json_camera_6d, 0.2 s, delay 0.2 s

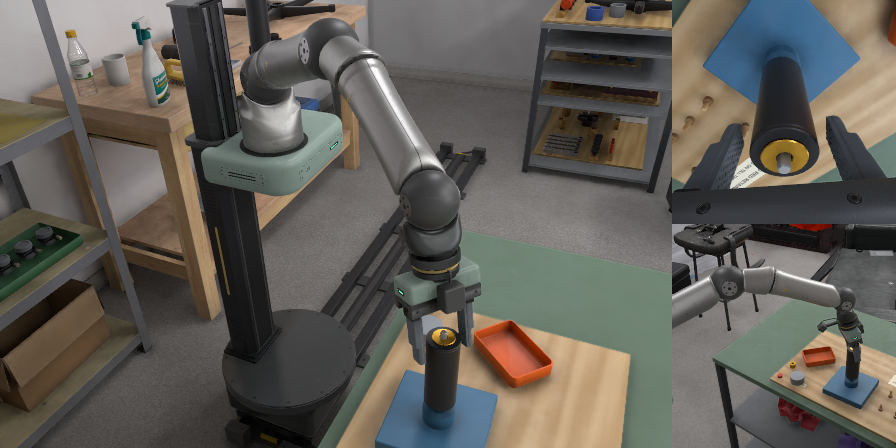R 153 174 839, 14 92 36, 91 -26 31, 66. Base. Camera 801, -5 -84 -54
{"arm": {"position": [0.153, 0.174, 0.839], "rotation": [-0.384, -0.288, 0.877, 0.912, -0.263, 0.313], "gripper": 0.066}, "base": [0.000, 0.000, 0.000]}

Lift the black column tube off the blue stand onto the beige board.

{"arm": {"position": [0.153, 0.174, 0.839], "rotation": [-0.384, -0.287, 0.878, 0.913, -0.263, 0.313], "gripper": 0.042}, "base": [0.000, 0.000, 0.000]}
